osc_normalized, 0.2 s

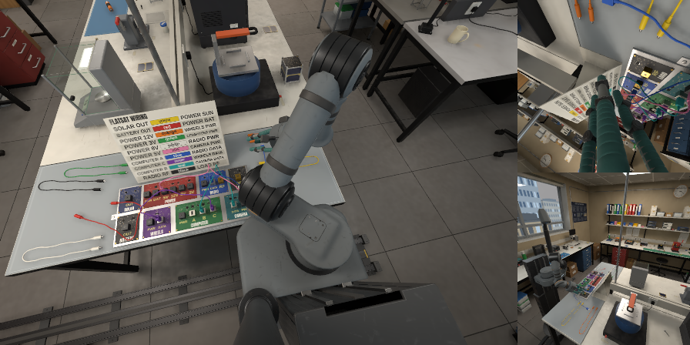R 483 94 1038, 45 59 -67, -42 -52 -74, 33. Base. Camera 3 157 1707, 46 -8 -89, -17 -98 0

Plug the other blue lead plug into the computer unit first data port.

[0.016, -0.086, -0.076, 0.080, -0.078, -0.290, 0.48, 0.000, 0.000, 0.000]
